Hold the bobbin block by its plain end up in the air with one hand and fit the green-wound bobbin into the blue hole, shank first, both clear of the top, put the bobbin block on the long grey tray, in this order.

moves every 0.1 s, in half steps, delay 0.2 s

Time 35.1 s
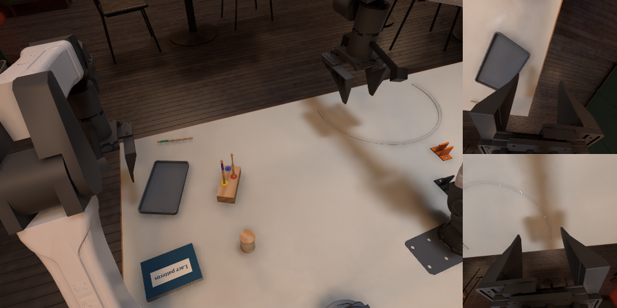C548 R567610391501600498407500462075 L430616335501600498407500462075

hold
L499500502500496500500
L501500504503488499500
L501500509503478499500
L502500513504468499500
L501500517505462497500
L500500519505460497500
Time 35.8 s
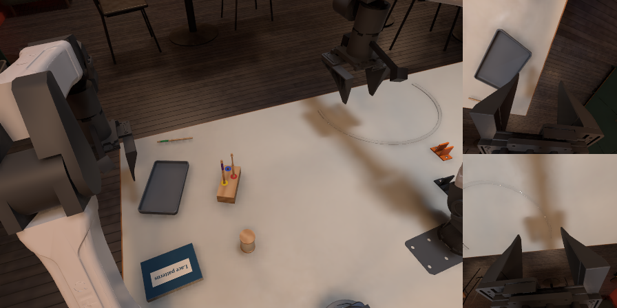C548 R567610391501600498407500462075 L430616336501600499410501455075

L500498519505460497500
L500498519507460498500
L500500519507460498500
L502500520505460497500
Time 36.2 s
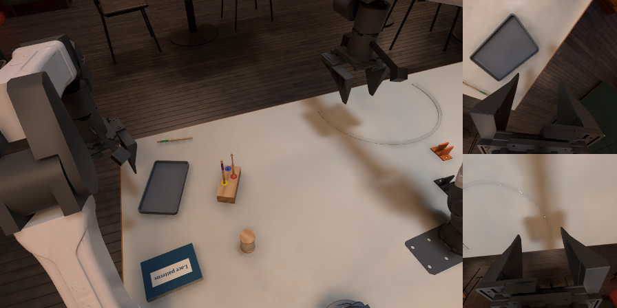C548 R567610391501600498407500462075 L431616339502600503425504434075

L507502530505460497500
L515506545507460498500
L519512565507458498500
L526522584505458497500
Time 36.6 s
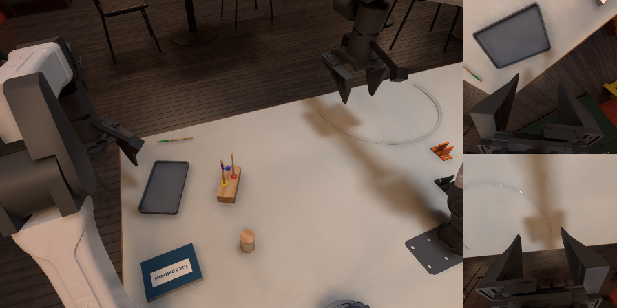C548 R567610391501600498407500462075 L432616343503600507446507416075

L531526594505460497500
L533526595505460497500
L533522595505460497500
L531524594503460497500
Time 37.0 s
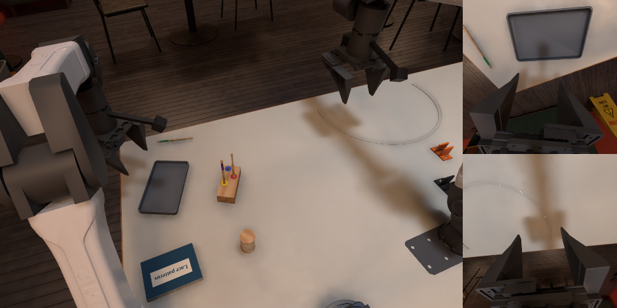C548 R567610391501600498407500462075 L436619358501599512472512405075

L530526590503462497500
L531530579501466498500
L528528562499472497500
L520524542499480497500
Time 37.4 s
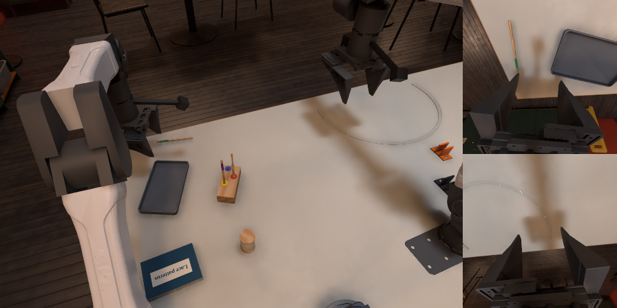C548 R567610391501600498407500462075 L442623377499599517499517401075

L512518521496488499500
L507510504496494499500
L503504497
hold
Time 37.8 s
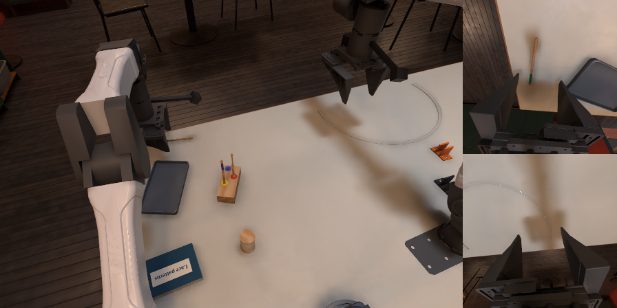C548 R567610391501600498407500462075 L446627387497598519514519403075

hold
L499494502
hold
hold
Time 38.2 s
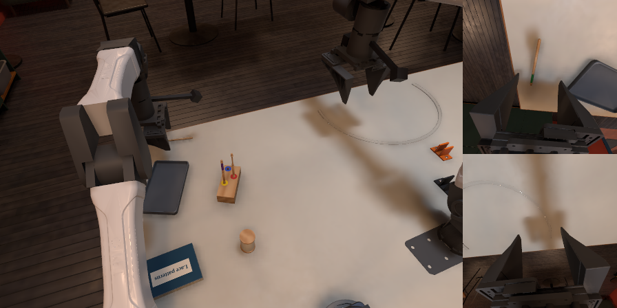C548 R567610391501600498407500462075 L447629386498599516515516402075

L504492514506500500482
L507500517509500499460
L510510520509500497462
L513518517508502494472
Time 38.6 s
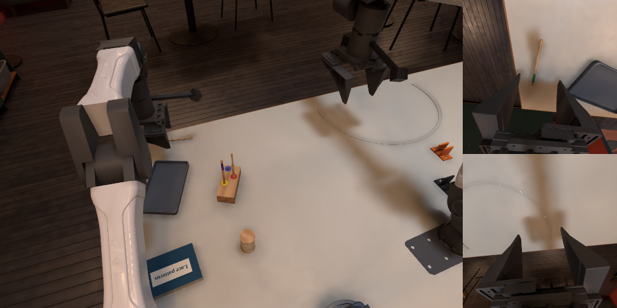C548 R567610391501600498407500462075 L447629388498598518515518403060

L515516513
L511512510507500498495
L508510507504500499500
L506510502
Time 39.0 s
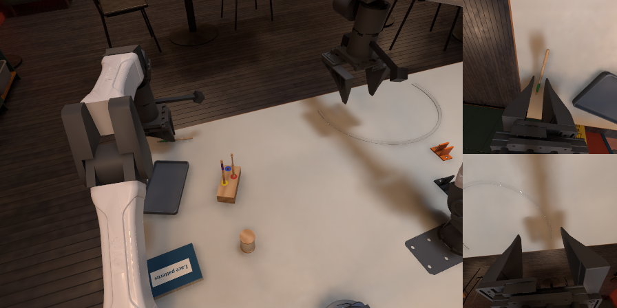C548 R567610391501600498407500462075 L449632390501598522515521403016

L504504501
L502504501500500500484
L500504500
L500504500
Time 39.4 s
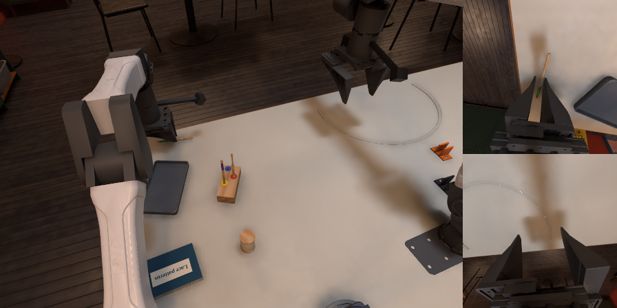C548 R567610391501600498407500462075 L450634391501597522515522404006

hold
hold
R511508491496498499500 L503494499
R525518481493494496500 L503482499
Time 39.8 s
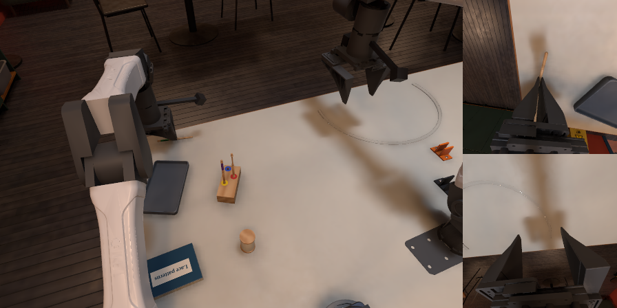C548 R567610391501600498407500462075 L449634391501597523515522404004

R545530466489492494500 L508468496500502500500
R555536459489490494500 L519458493500506500500
R553532460489490494500 L542456482499512502500
R540524469491492495500 L562456472497520501500
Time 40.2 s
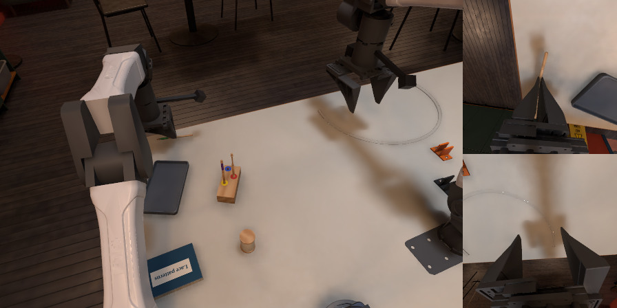C548 R573614386503600492409500459075 L450630390501597522514522403004

R523512482 L579456463497524501500
L586458456497526503500
R504500499 L589460451497528503500
L585462452495528503500
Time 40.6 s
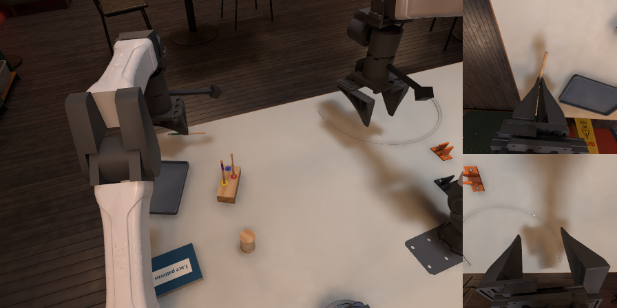C548 R580619381507599487411500455075 L463623384503598519501519402004

L583466451495528503500
L584470447495528503500
L589468445495528503500
L591464447495528503500
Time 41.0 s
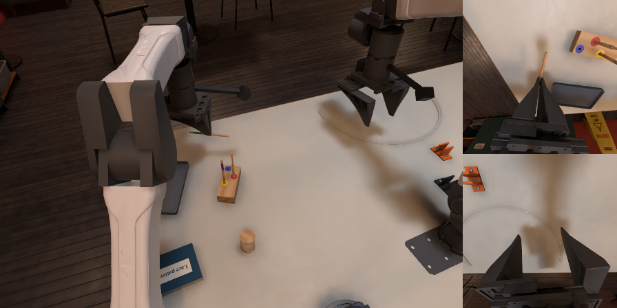C548 R580619381506599487411500455075 L480616375505599515482516403004

L587470446495530503500
L582478449497530503500
L581494450497532503500
L578510454495534503500
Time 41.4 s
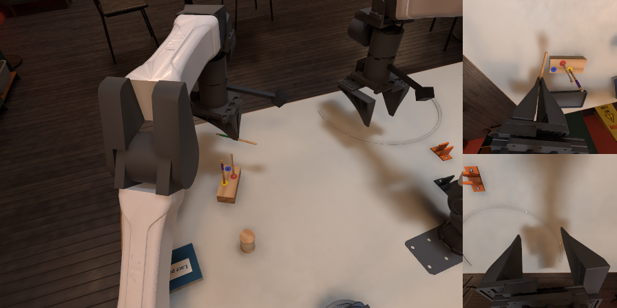C548 R580619381506599487411500455075 L498611364506599510463512408004

L576524453494538504500
L574538452492538504500
L575548451492538506500
L575554451490538505500
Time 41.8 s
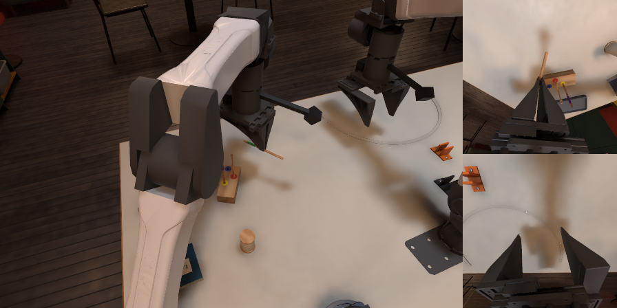C548 R580619381506599487411500455075 L514613355506600506443509419004

L575552451491538503500
L575548451492538504500
L563536460495530503500
L547526471497522501500
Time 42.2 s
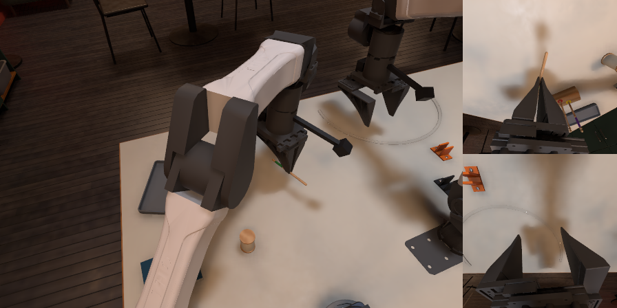C548 R580619381506599487411500455075 L528623345504600499424502435004

L529516482497514501500
L511508493
L504504499
hold
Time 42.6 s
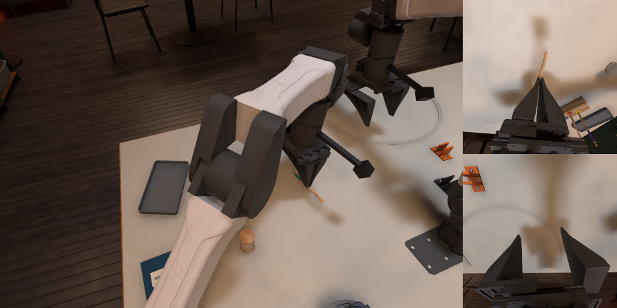C548 R580619381506599487411500455075 L536627340502600496416500446004

hold
L499508502
L500514500
L501518498
L498522499
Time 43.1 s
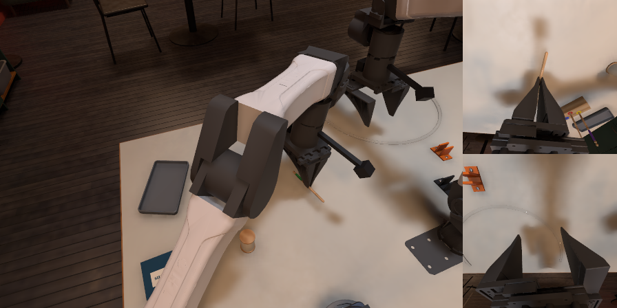C548 R580619381506599487411500455075 L537627340502600497416500446004

L498522499
L500520500
L501522498
L497522501
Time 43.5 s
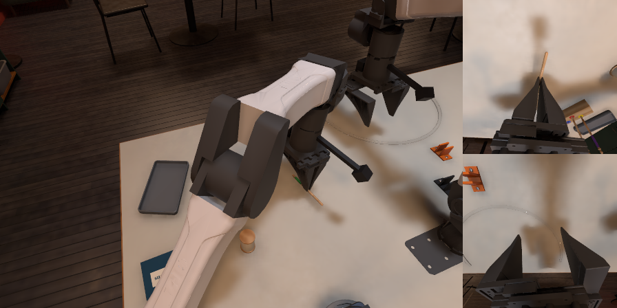C548 R580619381506599487411500455075 L537630340502600496416500446004

L499520497
L501514498
L500508500
hold
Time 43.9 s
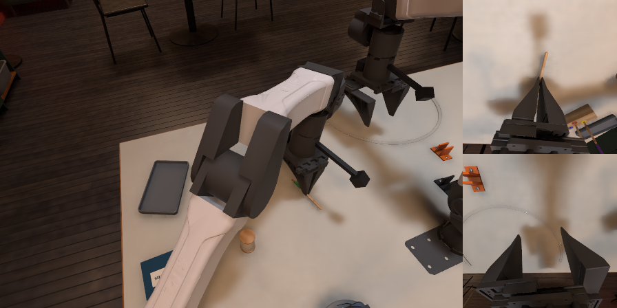C548 R580619381506599487411500455075 L537634340502600496416500446004

L498506499
hold
hold
L500504500500500500520
L500500500
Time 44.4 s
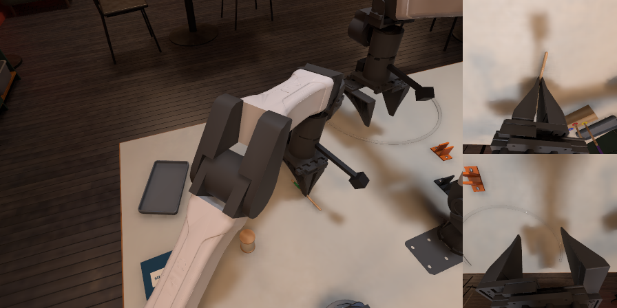C548 R580619381506599487411500455075 L537635340502600496416500446004

hold
hold
hold
L500490500
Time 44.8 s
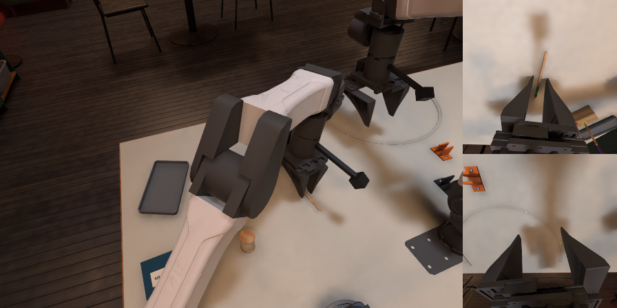C548 R580619381506599487411500455075 L537635340502600496416500446024

R499500497 L498478499500500500503
R487500489500498500500 L494464500503502499500
R471502480 L488456498506506500510
R445506468499496497500 L465458497512510502500
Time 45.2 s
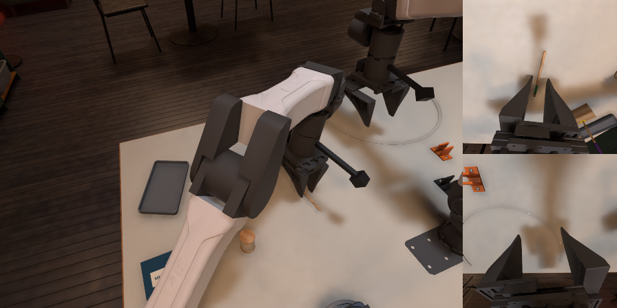C548 R579619381506599487411500455075 L536633339502600496416499446027

R428510456 L442470496518516504514
R415510445497498497500 L420484489524522504500
R411508442496498499500 L409494483528526505514
R411508442496496499500 L399500480528528505500
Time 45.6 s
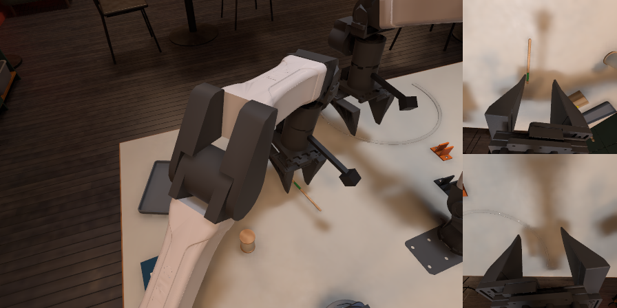C548 R568620374508599486412500453075 L528626339500600504411502454051

R421508445497498497500 L402502483528528505509
R435510454497498497500 L409504483527526507500
R450508465 L421504485527526507500
R469504478498500499500 L432502491530528505500
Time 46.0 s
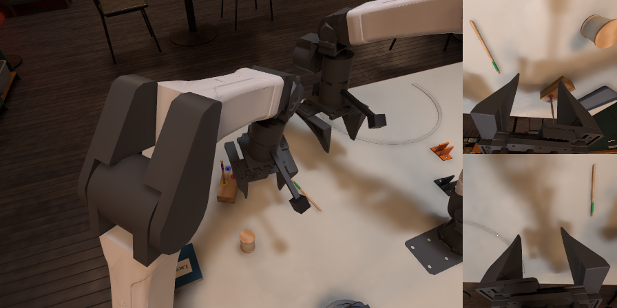C548 R552622363509598484413500451075 L509626336499597523404506472074

R488502492498500499500 L442502496530528505500
L451502501528528505500
L455502504527526507500
L455502502527526507500
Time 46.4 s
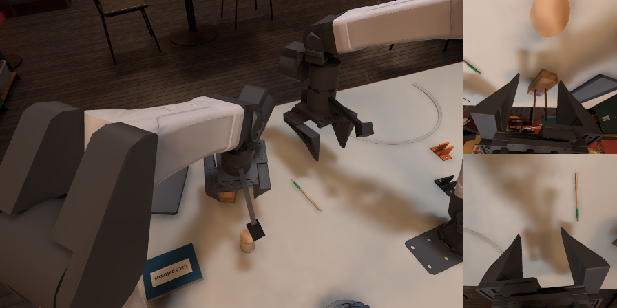C548 R547622360510598483413500450075 L496626334502591541401506491074

L457502503528526505500
L465500504522522503500
L473498504518516504500
hold
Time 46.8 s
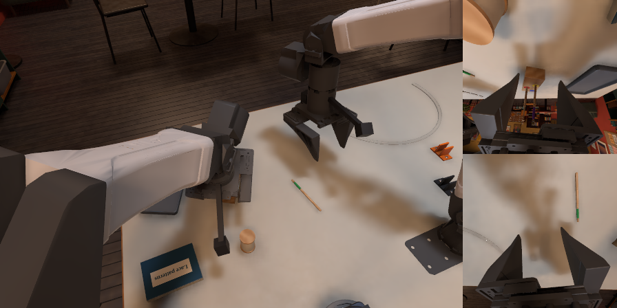C548 R547622360510598483413500450075 L487627334507582557400502509074

L496500501
hold
hold
hold
L510500507504502493497
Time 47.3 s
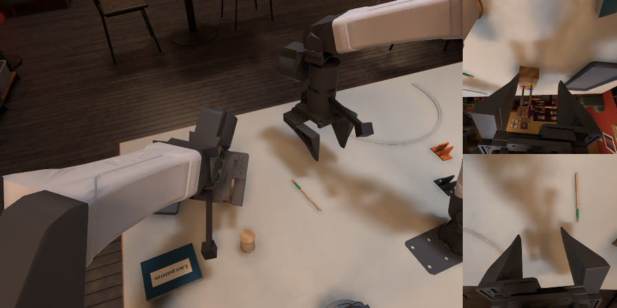C548 R547622360510598483413500450075 L485627335508579561401499514074

L520500515507504490490
L527504519510504489500
L527508521510502489494
L522518517505502491500
L515526513499502496496
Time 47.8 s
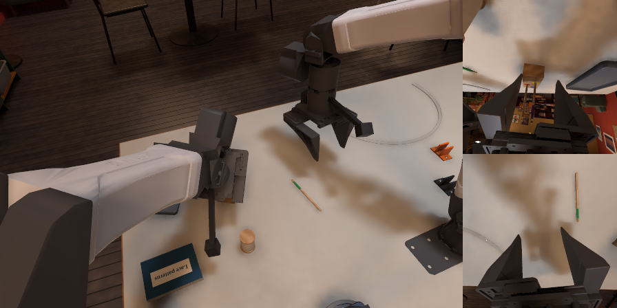C548 R547622360510598483413500450075 L488626337514576564401504516064

L508528507
L506520506
hold
L504504501500500500460
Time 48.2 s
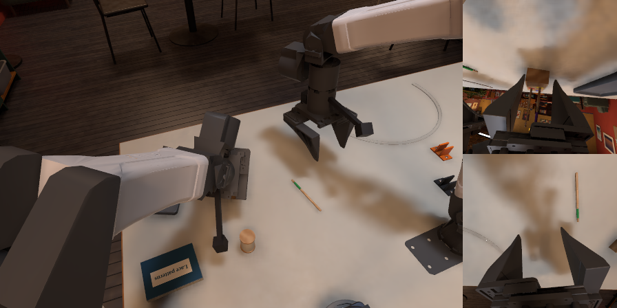C548 R547622360510598483413500450075 L491630341517573566402508517054

L501500503500500500460
L499498504500500500490
L501498503501500498490
L503498503501500498490
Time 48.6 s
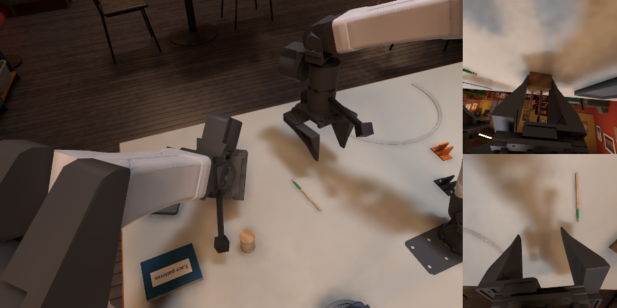C548 R547622360510598483413500450075 L491631341517574565402507517039

hold
hold
hold
hold
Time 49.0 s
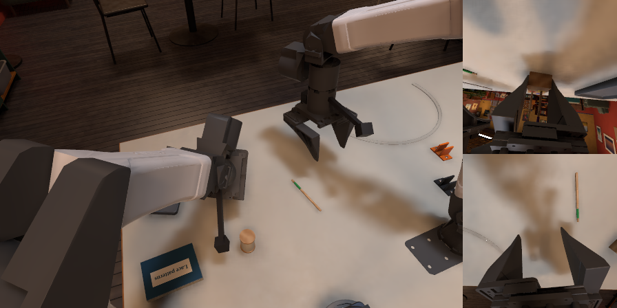C548 R547622360510598483413500450075 L491631341517574565402508517039

R483504486498500499500 L501490503
R466510470496498499500 L501480503
R448516454495496496500 L499466504502500501500
R439518442493494496500 L494454504
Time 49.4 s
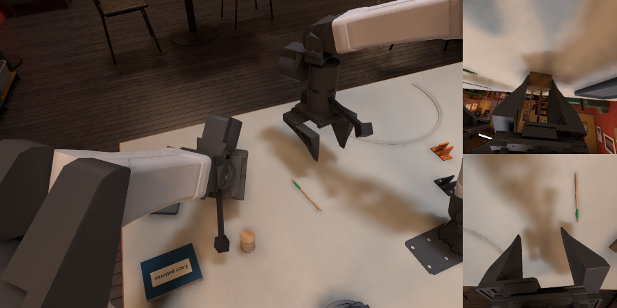C548 R546623359510598483413500450075 L491631341517574565402508517039

R442518446493496496500 L482448505502500501500
R456514454495496496500 L468450502501498503500
R475508473 L460460502501498504500
L465470499501498504500
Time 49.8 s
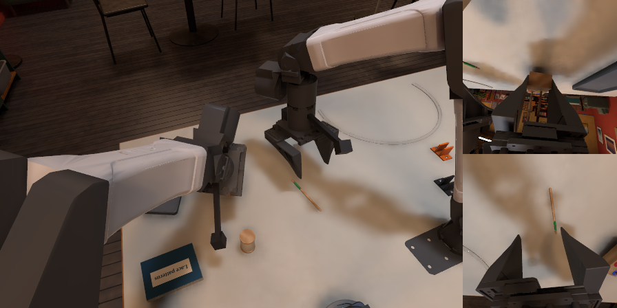C548 R536626349513597479415500447075 L489625340516575564402507517039

L478480503
L492484506
hold
L500488506504500499500
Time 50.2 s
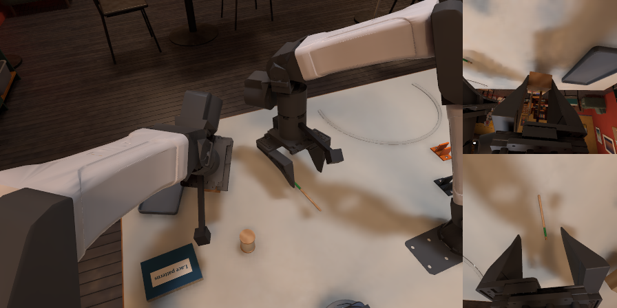C548 R533627346514597479416500446075 L482621339513577562401504515039

hold
hold
R495508503500502500487 L501488509
R491516503500502500466
R486524504
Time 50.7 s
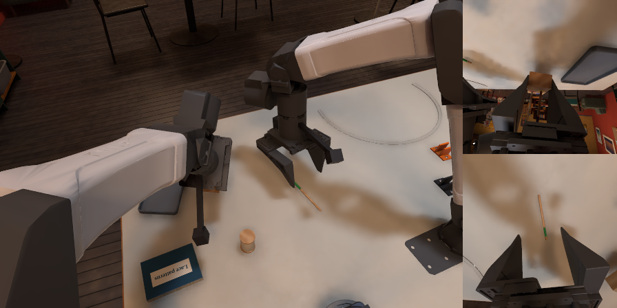C548 R533627346514597479415500447071 L482621339513577562401504515039

R485526508500502500485
R487528506
R490528505499502502494
R493526502
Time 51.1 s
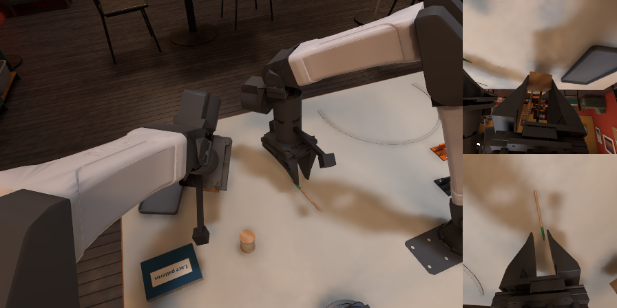C548 R530631347514597479415501447026 L482620339513577562401504515039

R497522497498500499496
R501520498
R501516498
hold
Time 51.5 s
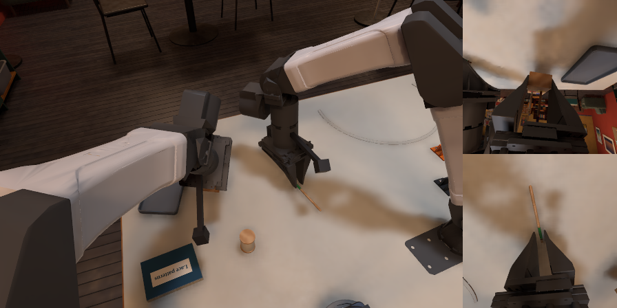C548 R529635347513597478415500447016 L482620339513577562401504515039

R501510498500500500484
R502508501
R497508501
hold
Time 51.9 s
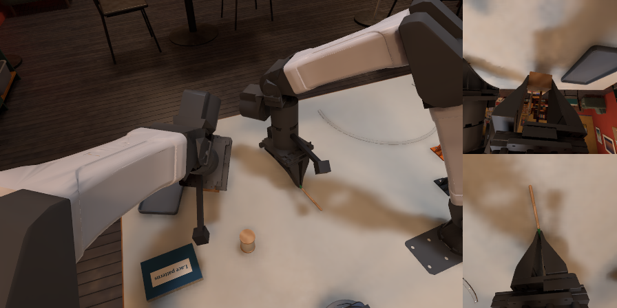C548 R530636348514597479415501447003 L482620339513577562401504515039

hold
R496496499 L484480505505500497500
R496484499 L465470504508500494500
R492468499499498504500 L453462504509500492500
R486454504501494509500 L458468501508502494500
R477450507506486514500 L473480500506502496500
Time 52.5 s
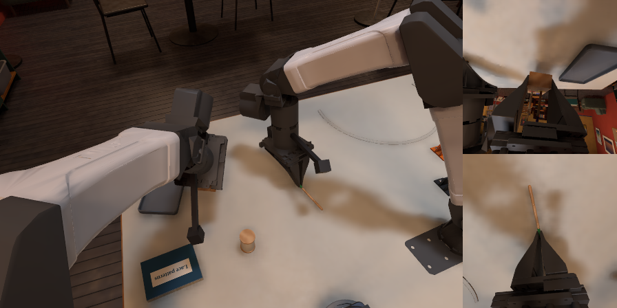C548 R530635348514597479415501447003 L479618339514576563401505515039

R470454507507478519500
R464462507507474523500
R462466509507472525500
R461468511508470526500
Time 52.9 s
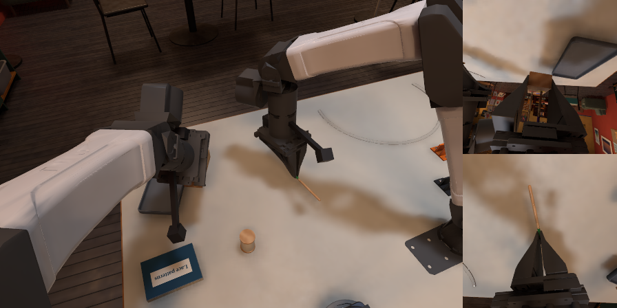C548 R526627349508598482420496440003 L473615339517574565402508516039

R461466511508470526500
R461464511508470526500
R459464510508470526500
R462464509508470526500
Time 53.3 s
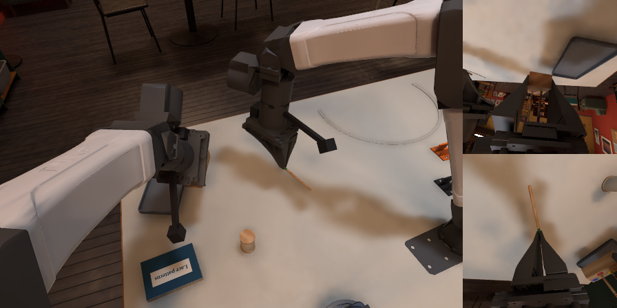C548 R519621351495599487435487425003 L473615339517574565402508516039

R462462509508470528500
R462460509508470528500
R462462509510470526500
R462464507510470526500
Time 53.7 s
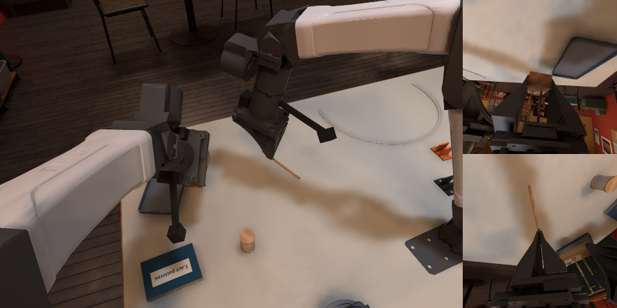C548 R512615353481598489454481413003 L473615339517574565402508516039

R460464506508470526500
R460460508508470528500
R459460510508470528500
R460462506508470528500
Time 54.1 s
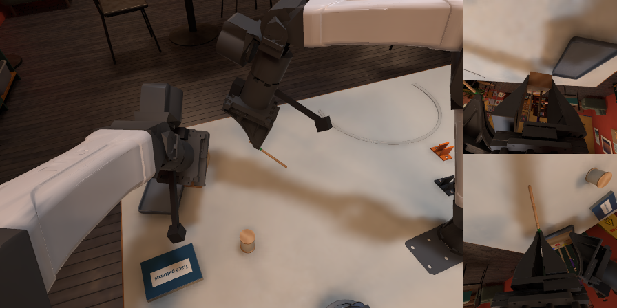C548 R504609354467594490475481405003 L473615339516574565402508516039

R460464506508470526500
R462464507508470526500 L501492504
R462464509510470526500
R460466508508472526500
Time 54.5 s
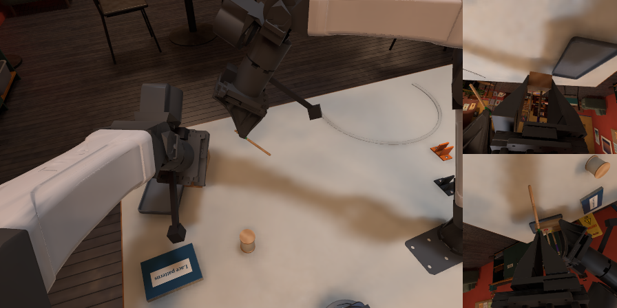C548 R497602356453587486498483401003 L473615339517574565402508516039

R459466510508472526500
R459468510508470526500 L501492504
R463472509507472523500
R468478509506478521500
